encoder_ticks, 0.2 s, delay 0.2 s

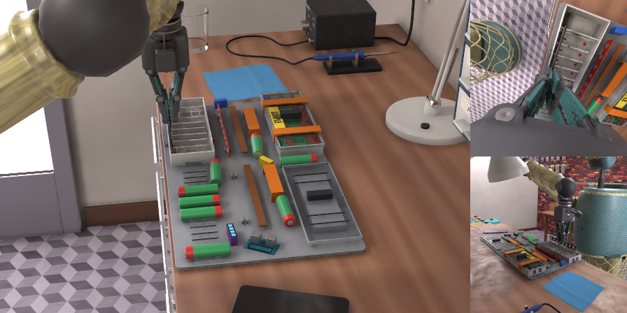R joints 123 6 75 103 -60 -74 -5, 563 220 72, 0 0 -100, 100 6 0, 3. Torso joints 493. Camera 619 -1033 713, 4 86 -51, 100 -6 -2
3446,2121,2902,3219,1369,1204,1986,3,493

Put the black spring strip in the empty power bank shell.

3443,2120,2901,3221,1366,1206,1977,0,493
